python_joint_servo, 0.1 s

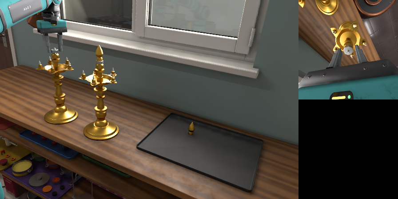R joints 4 -9 88 0 101 -51, 545 -34 337, -1 0 -100, -74 68 0, 41. Base. Camera -474 -572 622, 90 9 -42, 13 -99 6
arm.servo_j([0.068, -0.153, 1.533, -0.004, 1.765, -0.897])
arm.gripper.move(0.041)
base.move(0.000, 0.000, 0.000)

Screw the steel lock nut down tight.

arm.servo_j([0.068, -0.153, 1.534, -0.005, 1.765, -1.025])
